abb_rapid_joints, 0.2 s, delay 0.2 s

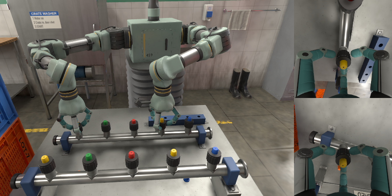R joints 88 67 -90 101 -125 106 110, 463 -414 88, 0 0 -100, 34 94 0, 40, tips 0 -29 132, 25 11 132, -23 15 133. L joints 98 -3 -106 72 -105 91 -108, 514 -88 89, 0 0 -100, -90 -43 0, 42, tips 0 30 132, 23 -16 132, -26 -13 132. Torso joints 322. Base. Camera 1083 -260 549, -86 17 -49, 21 98 -1
T_ROB_R: MoveAbsJ [87.6,66.9,-90.0,100.7,-125.3,106.4,110.2], vmax, fine, tool0;
T_ROB_R: g_MoveTo 39.8;
T_ROB_R: Set_thumb [0.0,-28.9,131.6];
T_ROB_R: Set_index [25.0,10.7,131.6];
T_ROB_R: Set_middle [-23.3,14.7,132.7];
T_ROB_L: MoveAbsJ [97.7,-3.3,-106.2,72.3,-104.8,91.1,-108.0], vmax, fine, tool0;
T_ROB_L: g_MoveTo 41.7;
T_ROB_L: Set_thumb [0.0,29.5,131.9];
T_ROB_L: Set_index [23.5,-15.6,132.0];
T_ROB_L: Set_middle [-25.9,-12.8,132.1];
Set_torso [321.7];
Set_base [0.0,0.0,0.0];

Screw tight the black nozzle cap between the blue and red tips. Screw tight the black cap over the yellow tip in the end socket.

T_ROB_R: MoveAbsJ [99.2,67.6,-91.5,102.1,-125.1,118.0,105.0], vmax, fine, tool0;
T_ROB_R: g_MoveTo 41.7;
T_ROB_R: Set_thumb [0.0,-28.9,132.7];
T_ROB_R: Set_index [25.1,14.1,132.7];
T_ROB_R: Set_middle [-24.7,15.2,132.7];
T_ROB_L: MoveAbsJ [104.6,-2.3,-103.4,72.9,-101.6,97.2,-101.8], vmax, fine, tool0;
T_ROB_L: g_MoveTo 42.6;
T_ROB_L: Set_index [24.8,-15.0,133.0];
T_ROB_L: Set_middle [-25.4,-14.3,132.9];
Set_base [0.1,0.1,0.0];
